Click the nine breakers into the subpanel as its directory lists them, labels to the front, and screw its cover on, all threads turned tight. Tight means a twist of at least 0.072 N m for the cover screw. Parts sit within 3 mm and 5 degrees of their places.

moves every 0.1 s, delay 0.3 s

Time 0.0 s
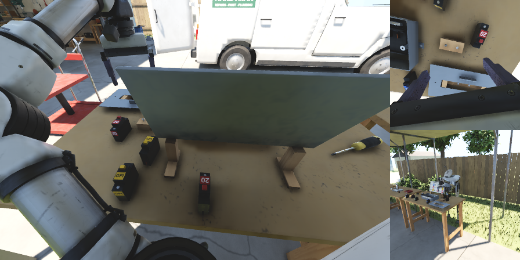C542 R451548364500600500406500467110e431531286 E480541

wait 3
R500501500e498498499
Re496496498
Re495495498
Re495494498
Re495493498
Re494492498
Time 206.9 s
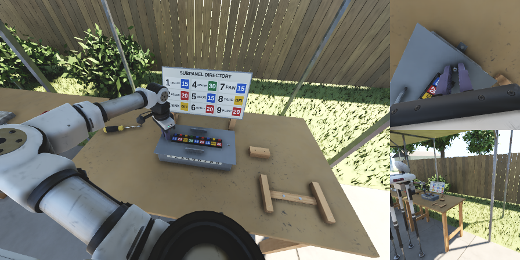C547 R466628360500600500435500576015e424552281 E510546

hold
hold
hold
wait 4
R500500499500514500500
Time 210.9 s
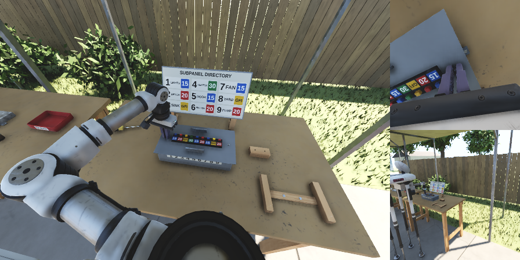C547 R466628360500600500408500540008e420573282 E510546

R500500500500500500507
hold
hold
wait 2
R500500500500486500500
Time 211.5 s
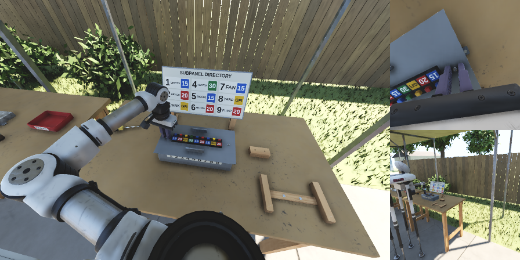C547 R466628360500600500409500541015e420573282 E510546

R500500500500463500500e500500500
R500500499500445500500
R500500500500439500500
R500500500500438500500
R500500500500439500500
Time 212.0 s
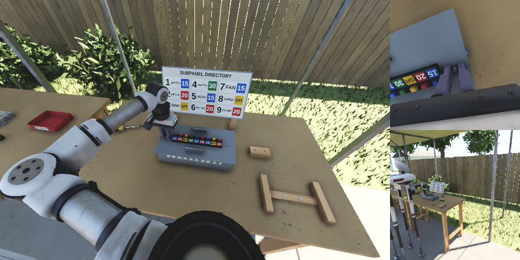C547 R466627360500600500402500517015e420573282 E510546

R500500500500439500500e500497500
R500500500500438499500
R500500500500438499500
R500500500500438500500
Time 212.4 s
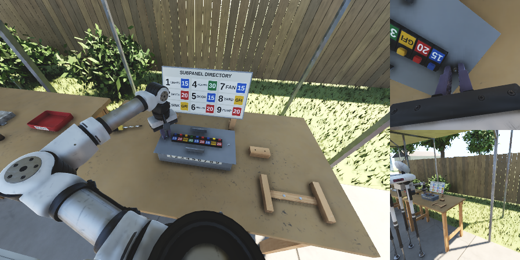C547 R466627360500600500425500434015e420571282 E510546

R500500500500438500500
R500500500500439500500
R500500500500439500500
R500500500500438500500e501497501
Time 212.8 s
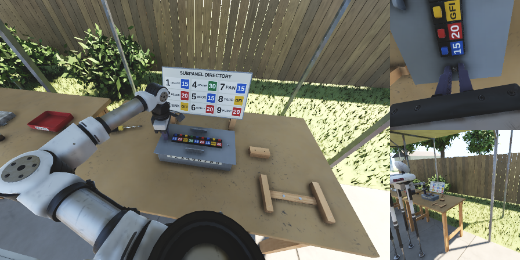C547 R466628360500600500505500400015e420570282 E510546

R500500500500438500500
R500500500500438500500
R500500500500439500500
R500500500500439500500
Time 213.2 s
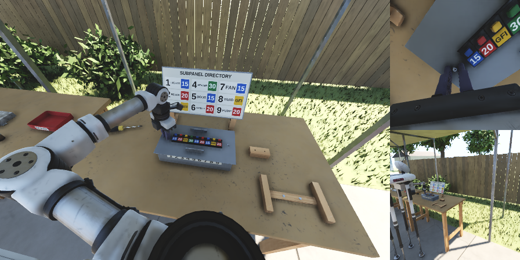C547 R466628360500600500581500441015e420567282 E510546

R500500500500438500500
R500500500500438500500
R500500500500438500500
R500500500500438500500
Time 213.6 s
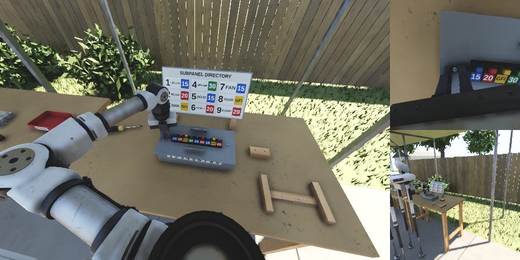C547 R466628360500600500596500526015e421564282 E510546

R500500500500439500500
R500500500500439500500
R500500500500438500500
R500500500500438500500e503490500
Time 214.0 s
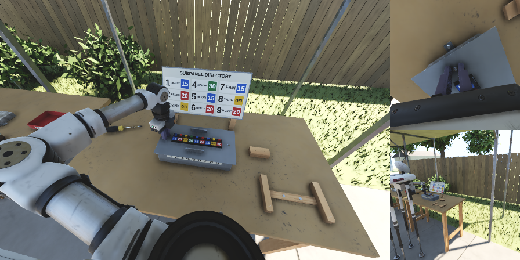C547 R466628360500600500539500592015e422559282 E510546

R500500500500452500500
R500500500500476500500
hold
hold
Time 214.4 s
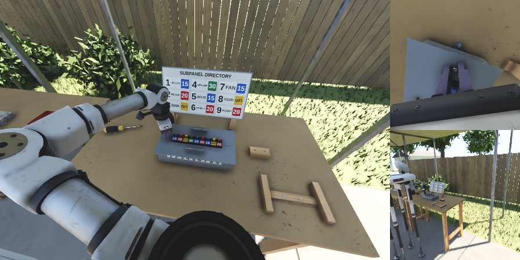C547 R466628360500600500452500588015e423554282 E510546

R500500500500500499485
hold
R500500500500500500500
hold
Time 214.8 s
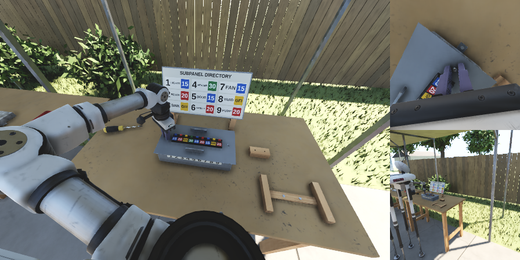C547 R466628360500600500435500576015e424553282 E510546

hold
hold
R501500500500504500500
R501500500500525500500
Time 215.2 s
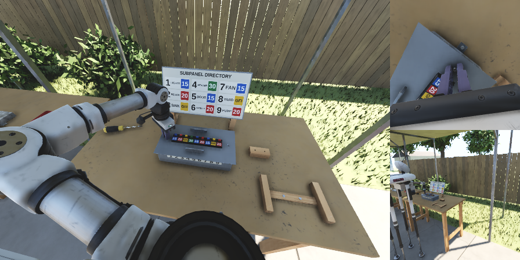C547 R466628360500600500434500575008e424553281 E510546

R501500500500548500500
R500500500500560500500
R500500500500562500500
R501500500500562500500
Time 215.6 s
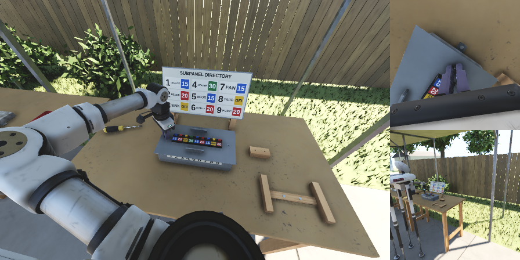C547 R466628360500600500446500584008e423554282 E510546

R501500500500561500500
R501500499500562500500e496514499
R501500499500562500500
R501500499500562500500
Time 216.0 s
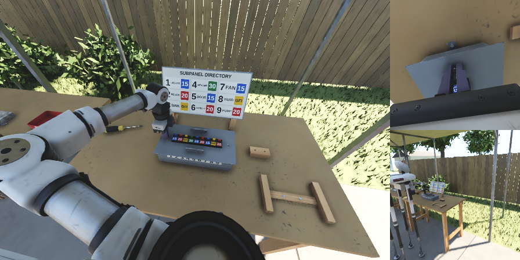C547 R466628360500600500530500595008e422558282 E510546

R500500499500562500500
R500500499500562500500
R500500499499561500500
R500500499499561500500
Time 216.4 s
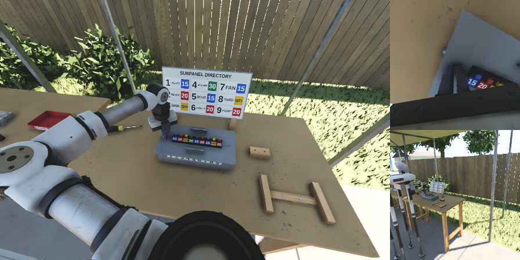C547 R466628360499600500593500536008e421563281 E510546

R500500499500562500500
R500500499500562500500e498511499
R500500499500562500500
R500500499500562500500
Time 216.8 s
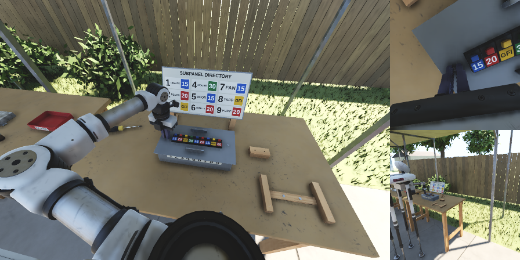C547 R466628360500600500586500449008e420566282 E510546

R500500499500561500500
R500500500500561500500
R500500500500562500500
R500500500500562500500
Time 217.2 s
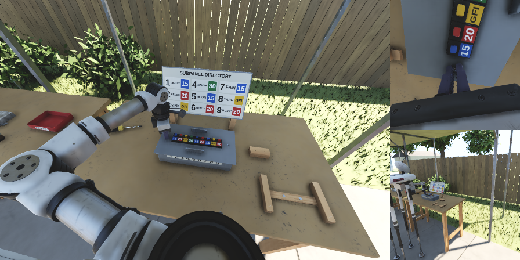C547 R467628360500600500514500401008e420570282 E510546

R500500500500562500500
R500500500500562500500
R500500500501562500500
R500500500501562500500
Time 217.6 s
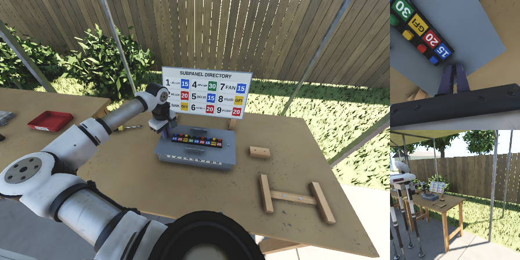C547 R467628360500600500431500427008e420572282 E510546

R500500500500558500500
R500500500500537501500
R500500500500515500500
R500500500500503500500
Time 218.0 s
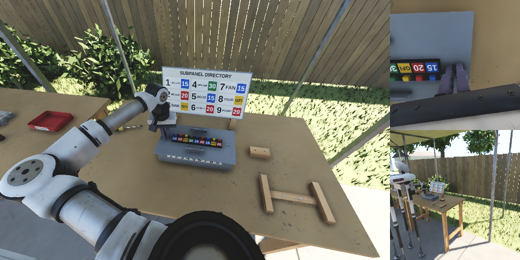C547 R466628360501600500400500508008e420574282 E510546

hold
R500500500500499500514
hold
hold
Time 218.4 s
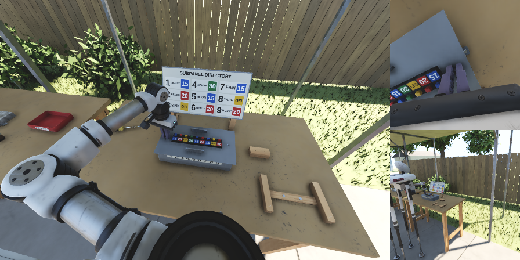C547 R466628360500600500409500541008e420574282 E510546

R500500500500500500500
hold
hold
R500498500
R500488500
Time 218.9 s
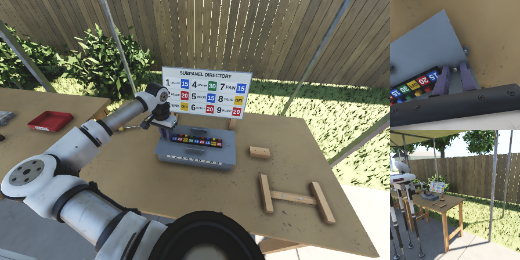C547 R466628360500600500409500540022e420574282 E510546

R500479500e501494501
R501484500e501495501
Re500499500
R500500500
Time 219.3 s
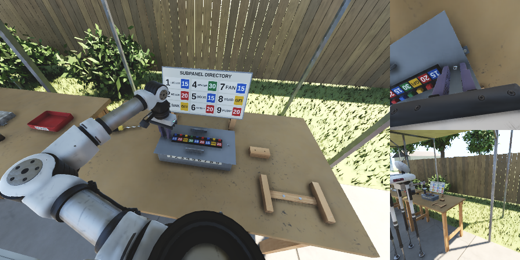C547 R466624360500600500408500540022e420573282 E510546

hold
R500498500500500500540
R499486498500500500540
R499473494500500500540
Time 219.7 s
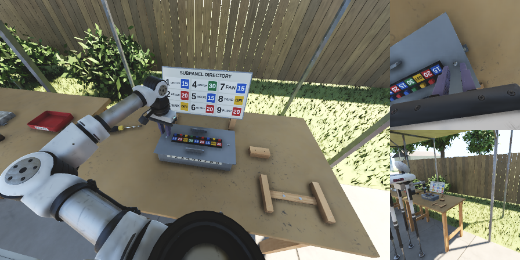C547 R467622360500600500408500540022e420572282 E510546

R497464481500500500540
R495464468500500500540
R493474462500500500540
R494487464500500500540
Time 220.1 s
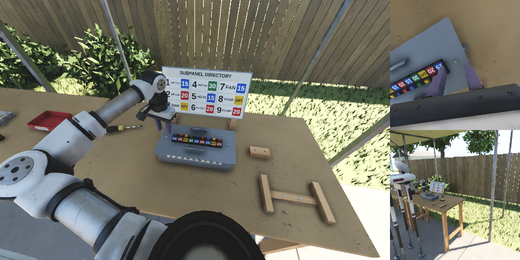C547 R466614358500600500409500540044e420569281 E510546

R497495478499500500530
R499499492
hold
R499501500500500500500
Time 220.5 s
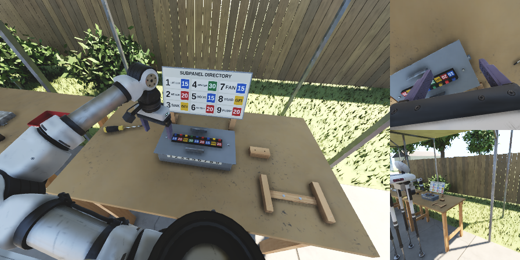C547 R464605343500600501408500540102e416564269 E510546

R500500500
hold
hold
hold
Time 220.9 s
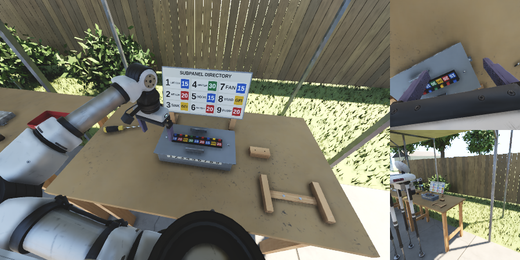C547 R463605342500600500409500540110e416564267 E510546

hold
hold
hold
hold
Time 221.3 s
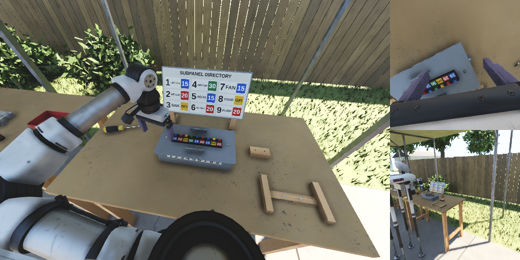C547 R464605342500600500409500540110e416564267 E510546

hold
hold
hold
hold
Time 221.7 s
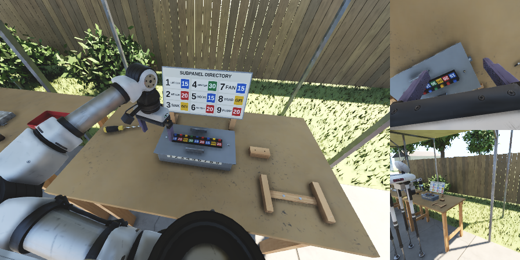C547 R464605342500600500409500540110e416564267 E510546

done
